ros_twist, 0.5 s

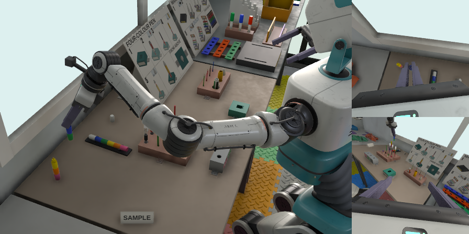R 440 -246 184, 39 83 -40, 92 -39 10, 128. L 511 686 182, 35 40 -85, 76 -65 0, 10. Base. Camera -415 1012 930, 61 -50 -61, -61 -79 4

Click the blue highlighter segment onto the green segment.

right_twist: {linear: {x: 0.000, y: 0.000, z: 0.000}, angular: {x: 0.00, y: 0.00, z: 0.00}}
right_gripper: {position: 0.128}
left_twist: {linear: {x: -0.006, y: 0.006, z: 0.002}, angular: {x: 0.00, y: 0.00, z: 0.00}}
left_gripper: {position: 0.000}
cmd_vel: {linear: {x: 0.000, y: 0.000}, angular: {z: 0.000}}
